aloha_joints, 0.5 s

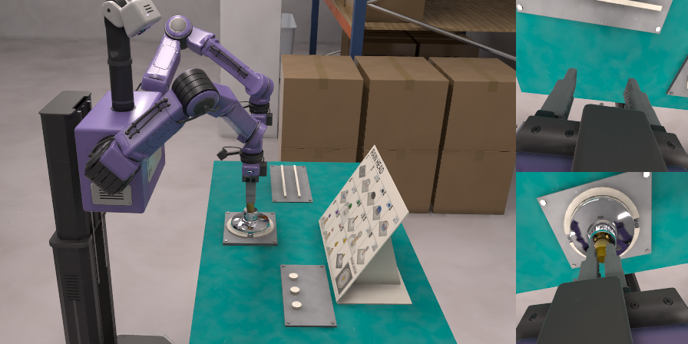R joints 137 -1 48 104 -24 -60 83, 408 26 110, 0 0 -100, 0 -100 0, 12. L joints 169 45 5 121 -33 -73 49, 417 327 157, 0 0 -100, 0 -100 0, 66. Torso joints 716. Base. Camera 473 -1591 937, -3 91 -42, 100 4 2
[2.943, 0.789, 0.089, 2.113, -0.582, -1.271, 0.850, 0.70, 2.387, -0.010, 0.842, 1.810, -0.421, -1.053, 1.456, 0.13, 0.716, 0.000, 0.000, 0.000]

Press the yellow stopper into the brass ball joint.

[2.933, 0.788, 0.095, 2.104, -0.580, -1.273, 0.847, 0.70, 2.359, -0.031, 0.823, 1.802, -0.443, -1.018, 1.449, 0.00, 0.716, 0.000, 0.000, 0.000]
